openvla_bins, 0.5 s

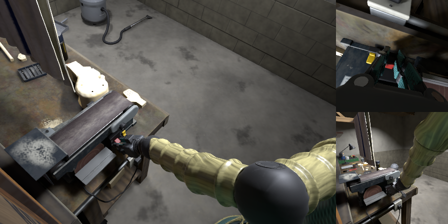R -203 145 983, -65 7 76, -58 59 -56, 22. Camera 1839, 14 -60 -79

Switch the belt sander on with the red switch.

128 127 127 128 128 128 27
